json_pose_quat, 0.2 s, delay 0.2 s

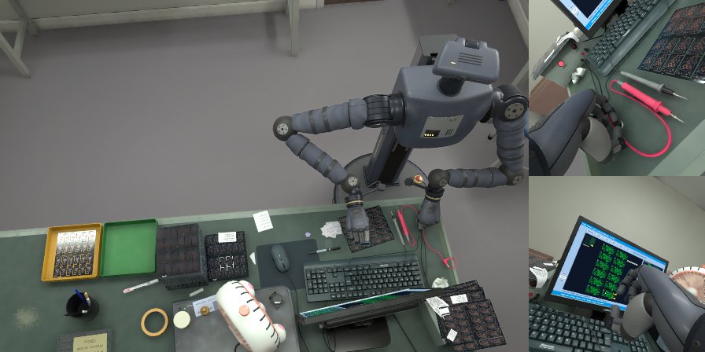R 471 -280 948, 68 20 -71, 73 -15 66, 10, tips 18 29 106, 18 64 108, 6 44 74, -10 40 66, -21 39 59. L 334 -20 759, 0 0 -100, -97 23 0, 1, tips 17 -34 106, 18 -57 108, 7 -44 66, -10 -41 58, -21 -40 53. Base. Camera 954 -620 2531, -44 0 -90, 5 100 -3
{"right": {"position": [0.471, -0.280, 0.948], "rotation": [0.172, 0.676, 0.630, 0.341], "gripper": 0.010, "thumb": [0.018, 0.029, 0.106], "index": [0.018, 0.064, 0.108], "middle": [0.006, 0.044, 0.074], "ring": [-0.010, 0.040, 0.066], "little": [-0.021, 0.039, 0.059]}, "left": {"position": [0.334, -0.020, 0.759], "rotation": [0.001, 0.622, -0.783, 0.001], "gripper": 0.001, "thumb": [0.017, -0.034, 0.106], "index": [0.018, -0.057, 0.108], "middle": [0.007, -0.044, 0.066], "ring": [-0.010, -0.041, 0.058], "little": [-0.021, -0.040, 0.053]}, "base": [0.000, 0.000, 0.000]}

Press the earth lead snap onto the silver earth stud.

{"right": {"thumb": [0.017, 0.029, 0.106], "index": [0.017, 0.064, 0.108], "ring": [-0.010, 0.041, 0.066], "little": [-0.022, 0.039, 0.059]}, "left": {"position": [0.334, -0.020, 0.762], "rotation": [0.001, 0.623, -0.782, 0.001], "gripper": 0.000, "thumb": [0.017, -0.040, 0.104], "index": [0.019, -0.051, 0.105], "middle": [0.007, -0.045, 0.062], "ring": [-0.011, -0.042, 0.056], "little": [-0.022, -0.042, 0.051]}}
